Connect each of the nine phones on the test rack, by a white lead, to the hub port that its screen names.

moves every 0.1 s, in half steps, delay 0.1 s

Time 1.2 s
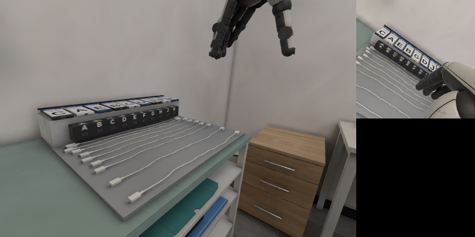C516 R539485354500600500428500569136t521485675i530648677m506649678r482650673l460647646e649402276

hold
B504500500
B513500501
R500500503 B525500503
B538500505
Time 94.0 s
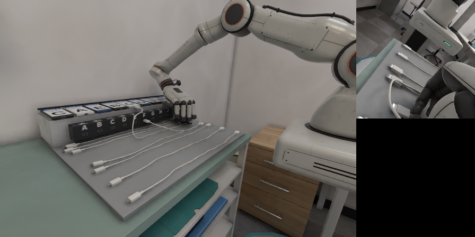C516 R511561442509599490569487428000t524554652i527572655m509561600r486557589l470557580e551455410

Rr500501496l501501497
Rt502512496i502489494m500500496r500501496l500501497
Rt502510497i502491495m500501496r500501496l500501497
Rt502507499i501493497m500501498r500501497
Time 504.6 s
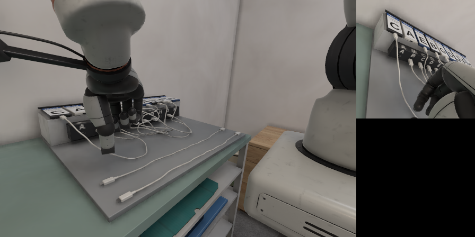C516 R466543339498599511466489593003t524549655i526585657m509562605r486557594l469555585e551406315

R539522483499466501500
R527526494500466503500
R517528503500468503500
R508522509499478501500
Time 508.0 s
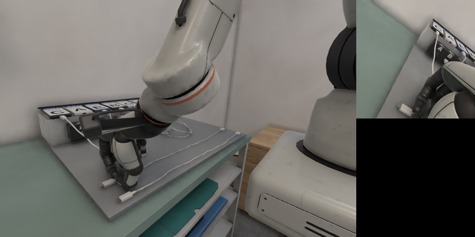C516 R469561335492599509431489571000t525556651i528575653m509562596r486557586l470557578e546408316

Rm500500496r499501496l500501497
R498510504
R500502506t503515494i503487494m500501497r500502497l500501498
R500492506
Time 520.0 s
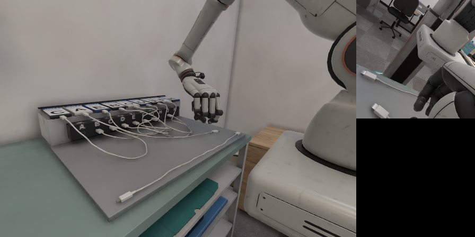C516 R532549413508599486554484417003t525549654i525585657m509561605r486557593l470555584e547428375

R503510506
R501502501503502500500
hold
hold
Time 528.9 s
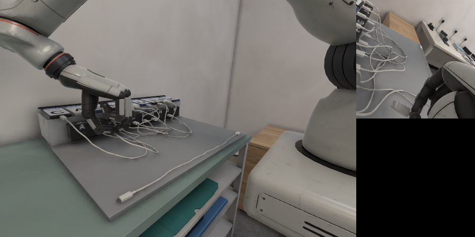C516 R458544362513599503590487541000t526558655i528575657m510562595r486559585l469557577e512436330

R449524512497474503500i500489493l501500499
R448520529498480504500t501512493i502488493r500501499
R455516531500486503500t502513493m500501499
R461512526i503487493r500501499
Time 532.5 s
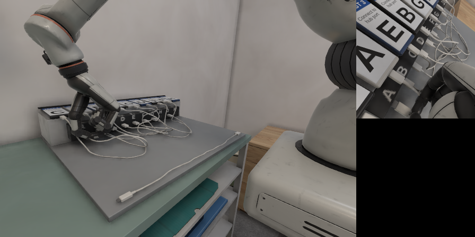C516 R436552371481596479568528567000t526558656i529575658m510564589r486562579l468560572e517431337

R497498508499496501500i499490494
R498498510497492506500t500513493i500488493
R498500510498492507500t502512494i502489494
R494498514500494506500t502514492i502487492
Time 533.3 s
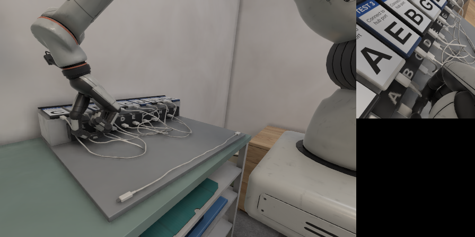C516 R435553372479595477564531570000t523558656i526575658m510564589r486562579l468560572e518430338

Rt505521487
hold
hold
R484490515
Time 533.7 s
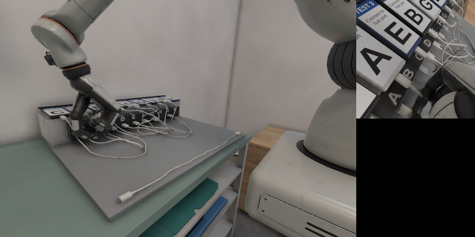C516 R435553373479595477565531570000t523559656i526575658m510564589r486562579l468560572e517431338

R488492511
R496494504500498500500
R504496496
R512498489
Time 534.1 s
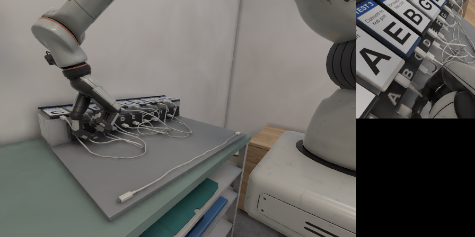C516 R435553372479595477565531570000t523558656i527575658m510564589r486562579l468560572e518430338

R518500484
R519500485499500499500t504518490i503483489m500500499r500500499
R513500491t503513492i502487492r500500498l501500499
R507498496t503511494i502489494r500500499
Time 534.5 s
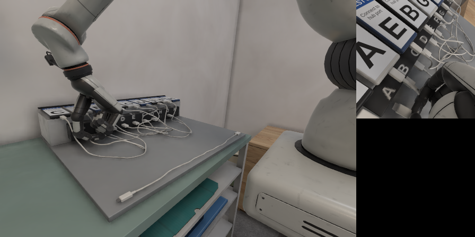C516 R437553370479595477564531570000t523558656i527575658m510564589r486562579l468560572e519428337

Rt503511494l501500500
hold
R503498500
hold
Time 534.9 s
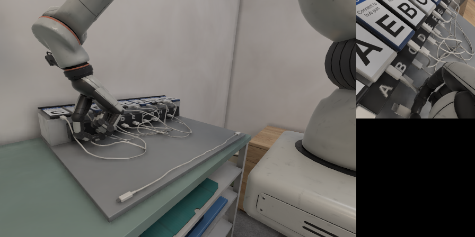C516 R438553369479595477564531570000t524558656i528575658m510564588r486562579l469560571e520428336

R503498500499502499500
R501496501494504497500
R500496503492508494500
R500496503489510494500
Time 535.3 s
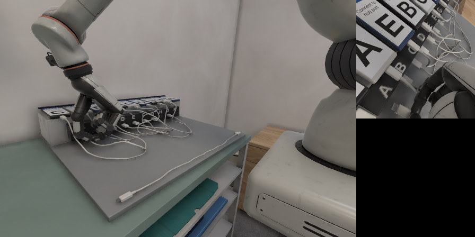C516 R438553369480595475566532568000t524558656i528575658m510564588r486562579l469560572e519428337

R498494504486512494500t502512493i501489493m500500501
R498492504486512494500t502514492i501487492
R500496503489508494500t503516490i502485490
R501498501493504496500t503518489i502483489
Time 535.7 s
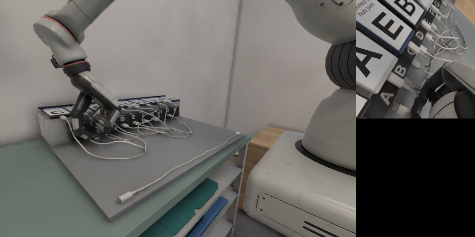C516 R438552369483593467574534558000t523558656i526575658m510564589r486562579l469560572e516433341

R501498501496502498500t504520488i504482488
Rt504519489
Rt503515492i502486492m500500499
R503498500t503511494i502490494
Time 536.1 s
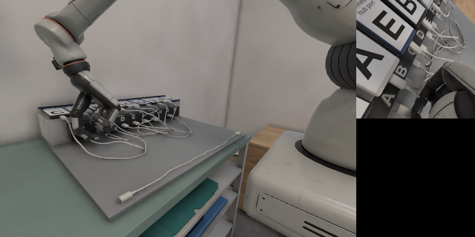C516 R437552369484592466575534557000t523558656i527574658m510564589r486562579l469560572e515434341

hold
R500496506
R497494508m499500501
R495494510
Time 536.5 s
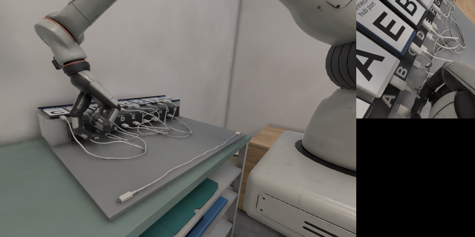C516 R437552370484592466575534557000t524558656i527575658m510564588r486562579l469560572e515434342

R494498508
R494500508501500501500
R496498507
R497498506500500503500
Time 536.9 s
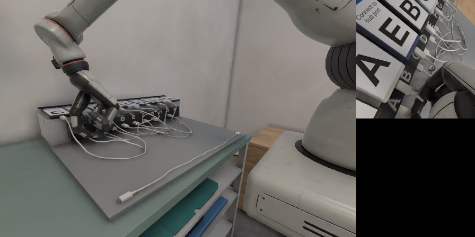C516 R435551372483593466575534557000t523558656i527575658m509564589r486562579l469560572e514436343

R497498506500498506500
R497498508t503513492i502488492
R494498511501498504500t503515491i502486491
R488498514t503517490i502484490
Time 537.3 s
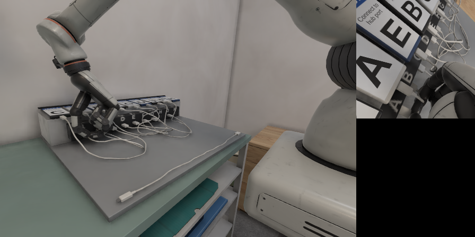C516 R435552373482592466574536557000t524558656i528575658m509564589r486562579l469560572e514436343

R487496515t503519489i502482488
R485494516t504521488i502481487
R488496514t505521487i504480486
Rt505521487
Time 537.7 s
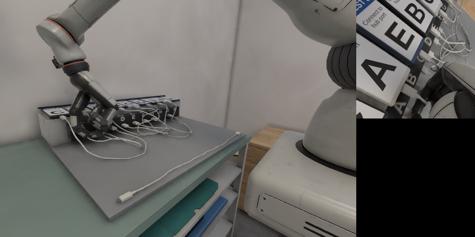C516 R433552374481592466574536557000t522559656i526575658m509564589r486562579l469560572e513437343

hold
hold
R495496510
R500496506r500500501
Rt504514490i503487490m500500503r500499502l501499502
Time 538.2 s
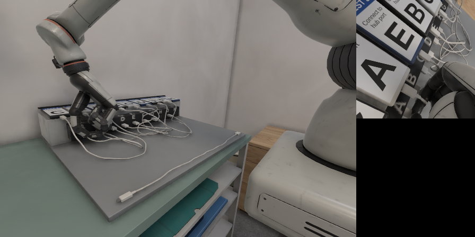C516 R433552374481592466574536557000t522559656i526575658m509564589r486562579l469560572e514436343

Rt503501497i501500496m500498509r500497509l501498504
Rt502491500i499509499m500496512r500498509l501497511
Rt502489500i499510499m500499512r500498506l501498507
Rt502489501i499510501m500500507r500500503l500499504
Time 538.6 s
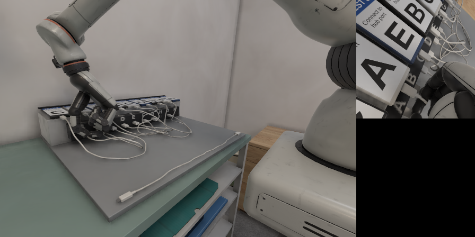C516 R433552374481592466573536557000t523557654i527577656m509562597r486559586l469557577e514436343

R501498504t502492499i499508501m500500503r500500503l500500502
Rt501498499m500500503r500500503
Ri499506502r500500503l501500502
Rt500502500r500499502l501500502
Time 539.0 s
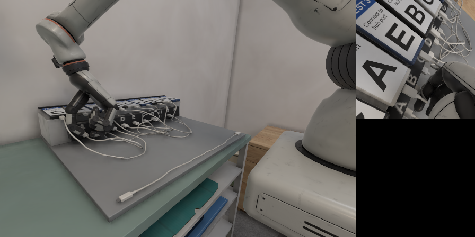C516 R433552374480592467574536557005t525546654i525585655m509561605r486559591l469556582e514436343

R503498503r500499502
R503496503l500499502
R504492502t499501500r500499501l500499501
R506486500i499502501
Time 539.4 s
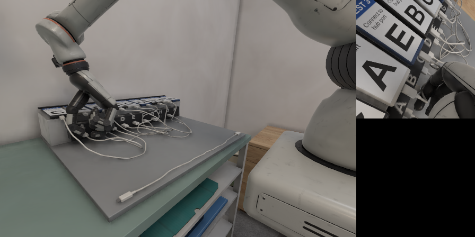C516 R433551374480592467574536557005t525548654i525587656m509561606r486558593l470556585e514436343

R509478497i499501501
R514468492i500499501
R519466485499498499500i500498500
R520476484500494497500i500497499
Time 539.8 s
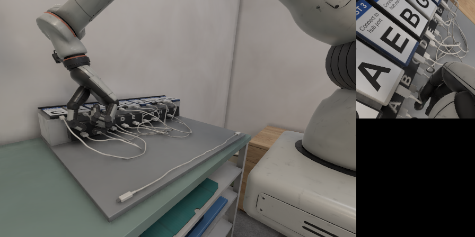C516 R435546373480592466573537558005t524549654i525588658m509561606r486557593l469555585e517432342

R523492484503488497500
R532496478507480496500i500498499
R543494470509474495500
R549494465510468493500
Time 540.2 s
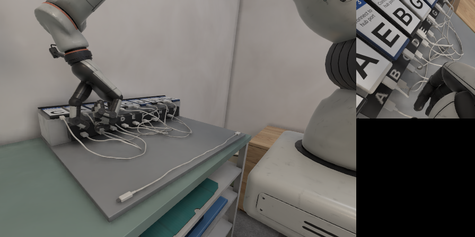C516 R441544368487594468567533567004t524549654i525586657m509561606r486557593l469555585e522426337

R552496462511466495500
R551496458513466496500
R550498454513468496500
R547500451513468496500
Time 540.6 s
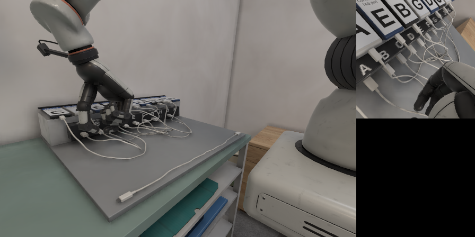C516 R452544360497596474548524584004t524549654i525586657m509561606r486557593l469555585e530418330

R546500449513468496500
R547500448513468499500
R548500449513466499500
R547500451513468499500
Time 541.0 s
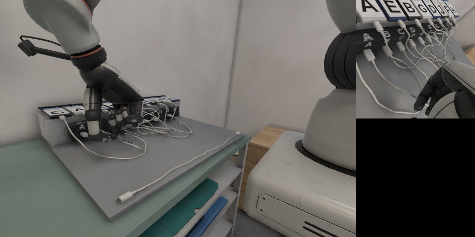C516 R462545349504599484526515596004t524549654i525586657m509561606r486557593l469555585e539412322

R547502451511468500500
R550502448513468502500i500499500
R550502448511466503500
R548502449511466503500
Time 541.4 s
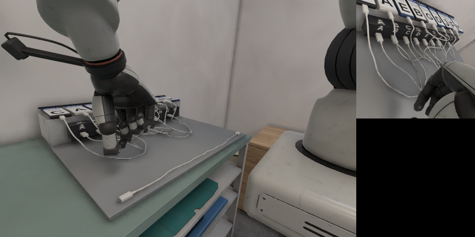C516 R472545338505600495501505600004t524549654i525586657m509561606r486557593l469555585e549407316

R548502452510468505500
R548502452510468505500
R547506456510468505500
R535514473508470506500
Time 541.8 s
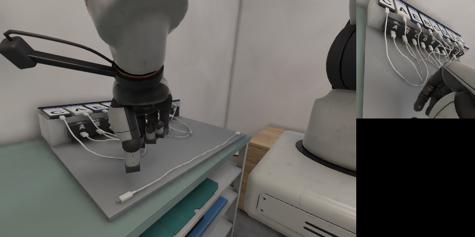C516 R482546328502600505475495597003t524549654i525585657m509561606r486557593l469555585e558404313

R524522488508470506500
R513522502504478504500
R505518506503486503500
R503510506
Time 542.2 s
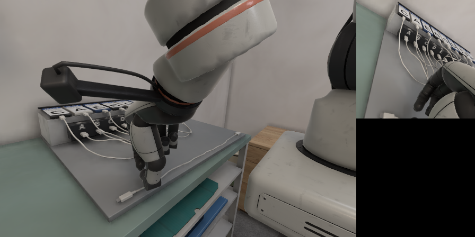C516 R486550325497599511459489590003t524549654i525585657m509561606r486557593l469555585e559404312

hold
hold
R496510498
R487522495
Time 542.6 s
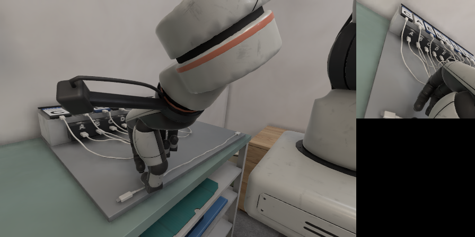C516 R486551326496599511456488589003t524549654i525585657m509561606r486557593l469555585e557405311

R483530491500498500500
R485534492
R492530497
R499524499
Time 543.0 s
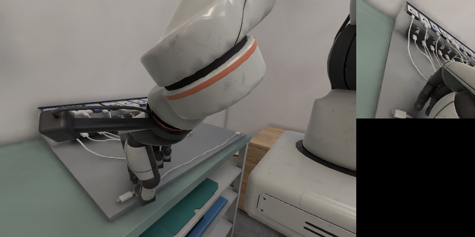C516 R482559324496599511456488589003t524549654i525585657m509561606r486557593l469555585e548408308

R503516500499500501500
R501514501
Ri501497499m500500499l501500499
Rt501502500i501494498m500500497r500500498l501501497
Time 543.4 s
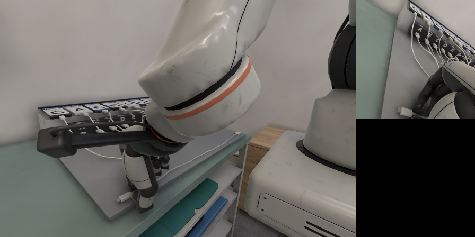C516 R482560324495599511456488589003t524550652i525586656m509561606r486557593l469555585e547409307

Rt502508498i502489495m500499495r500500496l501501496
Rt503514495i503484492m500500495r500500496
R501510504t504516495i503486493m500500495r500500496l501501496
Rt503514496m500500495r500500496
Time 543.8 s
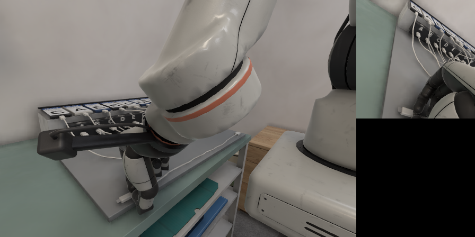C516 R482561323495599510456489589000t524553650i527577653m509561600r486557590l470556581e547409307

Ri502489495m500500496r500500496l501501497
Rt503514495i501489495m500500496r500501496l500501497
Rt503513495i501489495m500500496r500501496l500501497
Ri501488495m500500496r500501496l500501497
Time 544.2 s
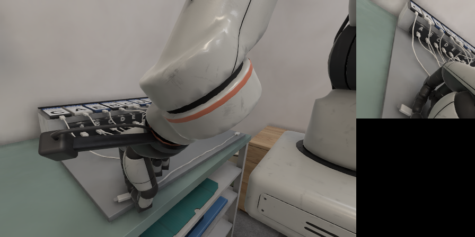C516 R482561323495599510455489589000t524556650i528575653m509561595r486557585l470558577e547409307

Rt502514495m500501496r499501496l500501497
Rt502515495i500488494l500501497
Rt502513495i499490495m500502498r499502498
R500508506t502511496i499491496r500502499
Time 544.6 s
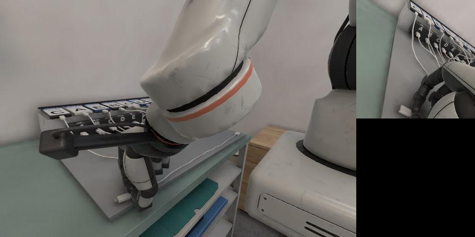C516 R482561323495599510455489589000t524556652i528575654m509562590r486558580l469559573e547409307

R503500506t503512496m500501501r500502500l500500501
R503490506i502490495
R504480504t503514494i502488494
R504472502t504514493
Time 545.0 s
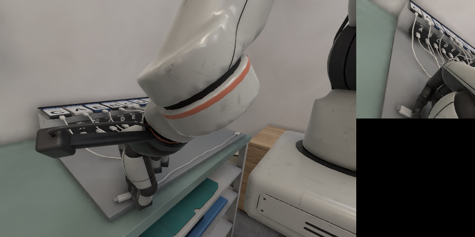C516 R482560324496599511456489589000t523557653i527575655m509563590r486560580l469559573e548409307

R504466499t503511495i502490495m500501498r499501499l501500499
R504464496t503508497i502493497r499501498
R503478497t503505498i501495498r500501499
R503494500t502503499i500498499m500499502r500499501l501499501
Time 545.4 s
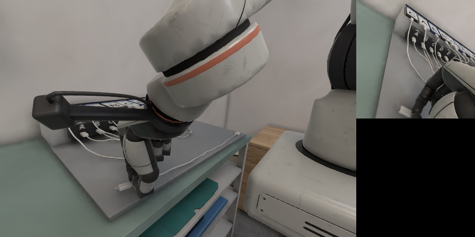C516 R483553323495599511456488589000t523557654i527575656m509564589r485561580l469559573e555406310

Ri499497499m500498505r500499504l501499503
Rt501504498l501499504
Rt501505498i500496498l501499502
Ri501495498
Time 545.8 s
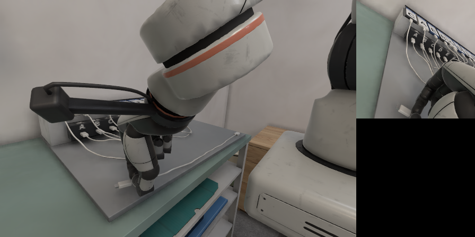C516 R483553323496599511456488589000t524557654i527575656m509562593r486560583l469558576e556405310

R499498501t501506497m500501500r500500499l500500499
Rt501507497i501494497m500501499
R500500503
Rt501509496i501493496m500501498r500501498l501501498
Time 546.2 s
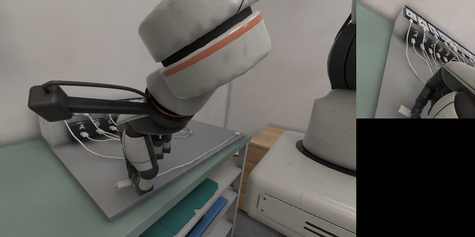C516 R482552323496599511456488589000t524557655i527575656m509563593r486560583l469558575e556405310

hold
Rt502509496i502492496m500501497r500501497l500501498
R503494503500502500500
R505486506500506500500
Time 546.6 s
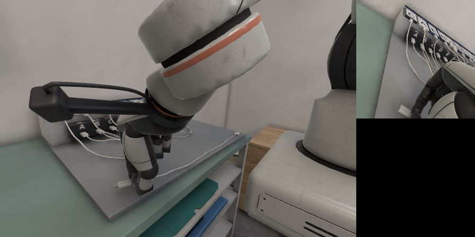C516 R483552323496599511456488589000t524557655i527575657m509564590r486561580l469559573e556405310

R508476520500510500500
R509468538500516497500
R507466560500522497500
R502466581500526497500t501510495i501491495
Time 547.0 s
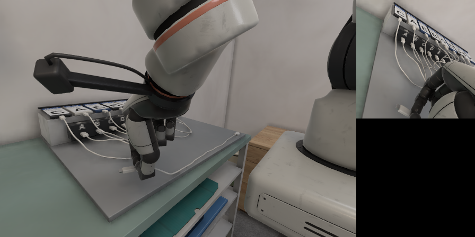C516 R484547329498599511465489593000t524557655i527575657m509564589r486561580l469559573e559404313

R498468595499528499500
R497468602500530497500t501512494i501489494
R497470605501528499500t502514492i502487492
R495472603501528499500t503516491i503485491
